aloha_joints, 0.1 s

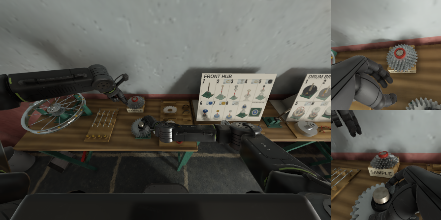R joints 52 21 -92 105 0 -48 127, 443 133 935, 1 74 -67, 100 -1 1, 38, tips 14 5 105, 13 74 106, 6 37 60, -8 34 52, -18 32 47. L joints 102 55 -111 111 73 -68 101, 514 210 1048, -15 -36 -92, -78 -53 33, 18, tips 13 -24 105, 20 -54 105, 6 -55 105, -8 -34 55, -18 -32 50. Torso joints 813. Base. Head 0 52. Camera 129 1 1476, 62 0 -79, 0 -100 0
[1.783, 0.961, -1.938, 1.946, 1.275, -1.181, 1.763, 0.23, 0.013, -0.024, 0.105, 0.020, -0.054, 0.105, 0.006, -0.055, 0.105, -0.008, -0.034, 0.055, -0.018, -0.032, 0.050, 0.906, 0.365, -1.610, 1.834, 0.008, -0.838, 2.212, 0.47, 0.014, 0.005, 0.105, 0.013, 0.074, 0.106, 0.006, 0.037, 0.060, -0.008, 0.034, 0.052, -0.018, 0.032, 0.047, 0.813, 0.000, 0.000, 0.000, 0.002, 0.906]

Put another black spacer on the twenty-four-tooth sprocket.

[1.783, 0.961, -1.938, 1.945, 1.275, -1.181, 1.762, 0.22, 0.013, -0.023, 0.104, 0.020, -0.054, 0.105, 0.006, -0.055, 0.105, -0.008, -0.034, 0.055, -0.018, -0.032, 0.050, 0.906, 0.364, -1.611, 1.832, 0.010, -0.838, 2.211, 0.54, 0.011, 0.001, 0.104, 0.012, 0.078, 0.105, 0.006, 0.037, 0.062, -0.008, 0.033, 0.054, -0.017, 0.032, 0.048, 0.813, 0.000, 0.000, 0.000, 0.002, 0.906]
